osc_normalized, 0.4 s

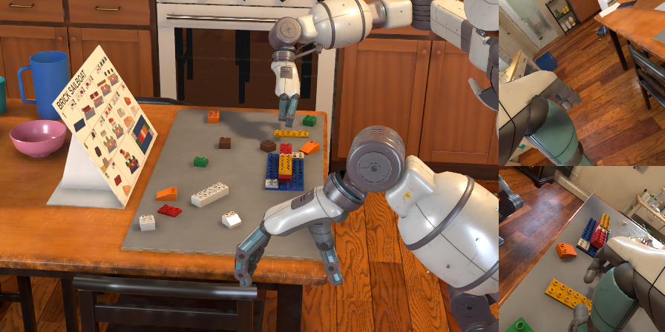R 635 -420 47, 0 0 -100, 1 100 0, 23, tips 24 28 133, 25 89 136, 9 55 93. L 621 594 229, 0 0 -100, -100 0 0, 119, tips 21 13 152, 30 -130 154, 6 -130 154. Base. Camera 633 1671 969, 5 -89 -45, -100 -6 1

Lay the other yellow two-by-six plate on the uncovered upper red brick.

[-0.009, 0.009, -0.069, 0.001, -0.002, -0.013, 0.60, 0.000, 0.000, 0.000, 0.000, 0.000, 0.000, 0.000, 0.000, 0.000, 0.000, 0.000, 0.000, 0.000, 0.000, 0.000, -1.00, 0.000, 0.000, 0.000, 0.000, 0.000, 0.000, 0.000, 0.000, 0.000, 0.000, 0.000, 0.000]
